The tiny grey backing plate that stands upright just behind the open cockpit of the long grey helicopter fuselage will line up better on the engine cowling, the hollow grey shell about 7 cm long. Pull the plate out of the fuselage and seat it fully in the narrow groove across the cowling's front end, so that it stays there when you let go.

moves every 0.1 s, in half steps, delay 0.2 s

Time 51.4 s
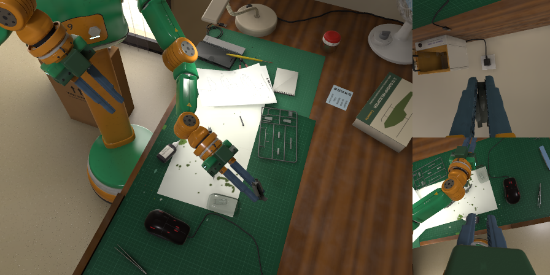C558 R460634352549586489441523422016e392615366 L539684326575530441562498579012e487659411

L521524565508466512500
L516524566506466513500
L509522566503464511500e493490492
L504522568503464511500
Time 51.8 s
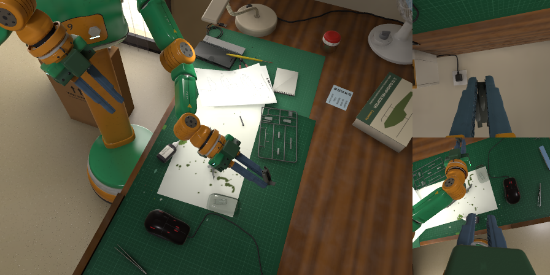C558 R460634352549586489441523422016e392615366 L544690338584540463541498591012e486659411

L500520569503464511500
L494522569502464512500
L487522569502464512500
L483522568502462512500
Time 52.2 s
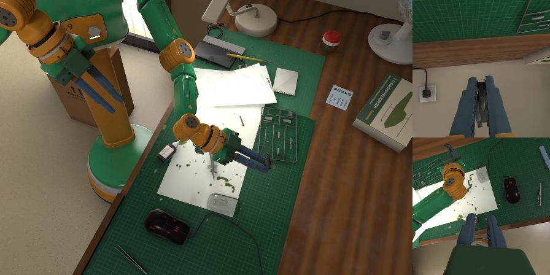C558 R460634352549586489441523422016e392615366 L545695351586548485517499598012e485659410

L478522567500462513500
L471522565499462511500
L469522564499462511500
L464520561497462511500
